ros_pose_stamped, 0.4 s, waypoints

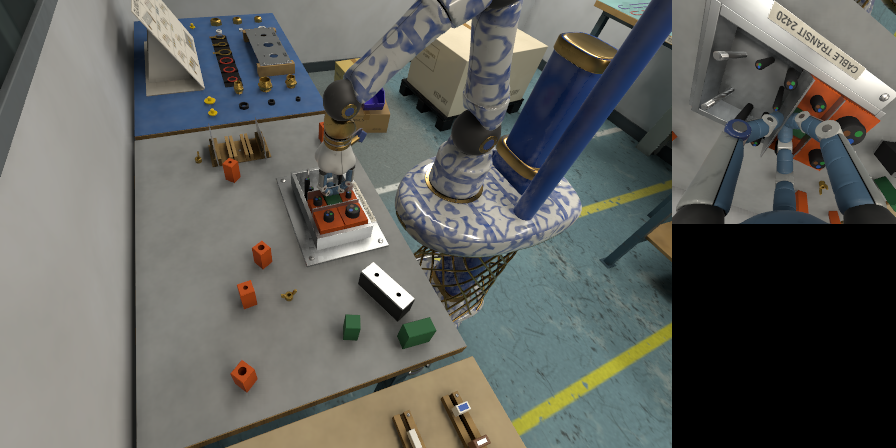R 413 -24 85, 0 -7 -100, 0 100 -7, 0, tips 0 -9 147, 6 5 146, -5 5 146. Base. Camera 653 561 705, -26 -59 -77, -94 33 7
pose: {position: {x: 0.4134, y: -0.0241, z: 0.0853}, orientation: {x: 0.000, y: 0.999, z: -0.037, w: 0.001}}
gripper: {position: 0.0000}
thumb: {thumb_x: 0.0000, thumb_y: -0.0085, thumb_z: 0.1469}
index: {index_x: 0.0060, index_y: 0.0046, index_z: 0.1461}
middle: {middle_x: -0.0052, middle_y: 0.0046, middle_z: 0.1465}
base: {forward: 0.0000, left: 0.0000, turn_left: 0.000}

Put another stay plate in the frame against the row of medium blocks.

pose: {position: {x: 0.4136, y: -0.0241, z: 0.0852}, orientation: {x: 0.000, y: 0.999, z: -0.036, w: 0.001}}
thumb: {thumb_x: 0.0000, thumb_y: -0.0095, thumb_z: 0.1469}
index: {index_x: 0.0050, index_y: 0.0046, index_z: 0.1461}
middle: {middle_x: -0.0042, middle_y: 0.0046, middle_z: 0.1465}
base: {forward: 0.0001, left: 0.0001, turn_left: 0.000}
